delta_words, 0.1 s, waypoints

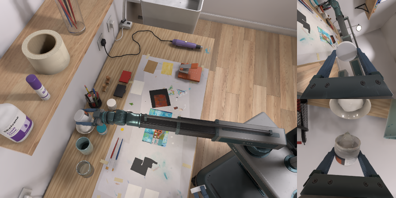R -360 1101 492, -95 27 14, -15 0 -99, 66. L 230 1036 111, -26 0 97, 25 -97 6, 66. Camera 1252, 1 88 48, 100 -1 0

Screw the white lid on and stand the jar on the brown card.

R right 4 down 4 near 1 tipright 1 close 10 L near 1 close 10
